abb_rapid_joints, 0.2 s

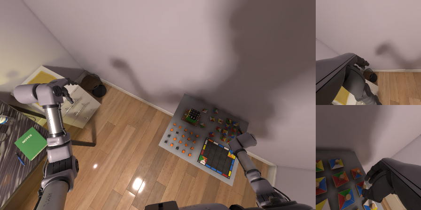R joints -21 32 73 -8 -56 106, 220 -623 39, 0 0 -100, -2 -100 0, 23, tips 15 28 124, 22 66 126, 5 66 126, -11 40 66, -27 38 59. L joints 25 25 93 25 -81 1, 592 424 338, 0 0 -100, -100 0 0, 96, tips 15 12 123, 26 -105 124, 5 -106 125, -16 -106 122, -40 -102 103. Torso joints 719. Base. Camera 215 -8 946, 36 -5 -93, -14 -99 0
T_ROB_R: MoveAbsJ [-21.4,32.0,72.5,-7.9,-56.3,106.4], vmax, fine, tool0;
T_ROB_R: g_MoveTo 22.9;
T_ROB_R: Set_thumb [14.7,28.0,124.4];
T_ROB_R: Set_index [22.1,65.9,125.9];
T_ROB_R: Set_middle [5.0,66.1,125.5];
T_ROB_R: Set_ring [-11.3,39.8,65.6];
T_ROB_R: Set_little [-27.1,37.7,59.3];
T_ROB_L: MoveAbsJ [25.3,25.3,92.5,25.0,-80.6,1.1], vmax, fine, tool0;
T_ROB_L: g_MoveTo 96.0;
T_ROB_L: Set_thumb [15.0,12.0,123.1];
T_ROB_L: Set_index [25.9,-105.4,124.4];
T_ROB_L: Set_middle [5.0,-106.2,125.3];
T_ROB_L: Set_ring [-16.1,-106.4,121.7];
T_ROB_L: Set_little [-39.7,-102.0,103.2];
Set_torso [719.0];
Set_base [0.0,0.0,0.0];

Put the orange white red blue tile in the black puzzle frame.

T_ROB_R: MoveAbsJ [-19.7,30.7,69.0,-9.4,-54.2,106.3], vmax, fine, tool0;
T_ROB_R: g_MoveTo 12.3;
T_ROB_R: Set_thumb [14.7,32.7,124.4];
T_ROB_R: Set_index [21.2,59.5,125.9];
T_ROB_R: Set_middle [5.0,60.3,125.5];
T_ROB_R: Set_ring [-11.5,39.8,65.7];
T_ROB_R: Set_little [-27.1,37.7,59.4];
